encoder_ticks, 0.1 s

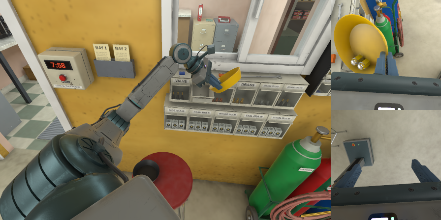R joints 24 116 107 121 -106 16, 352 -529 1422, 0 0 -100, 0 -100 0, 110. L joints 32 48 102 77 -83 -43, 641 396 1217, 59 -51 -62, -78 -57 -26, 3. Torso joints 852. Camera 106 67 1573, 48 61 -63, 78 -62 0
2325,3365,3271,3429,843,2234,110,2412,2590,3207,2928,1109,1564,3,852

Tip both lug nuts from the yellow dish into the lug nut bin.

2324,3365,3270,3429,844,2233,110,2337,2662,3215,3030,1294,1604,0,852
